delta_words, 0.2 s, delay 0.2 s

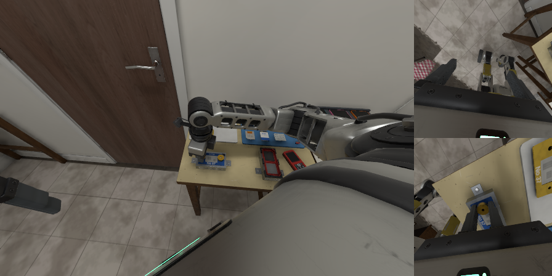R -18 441 273, 0 100 0, 28 0 96, 24. L -294 232 23, 0 100 0, 87 0 50, 110. Base. Head -30 51. Camera 484, 0 78 63, 100 0 0

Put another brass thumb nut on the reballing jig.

R down 1 cw 54 close 10 L right 0 B500500500
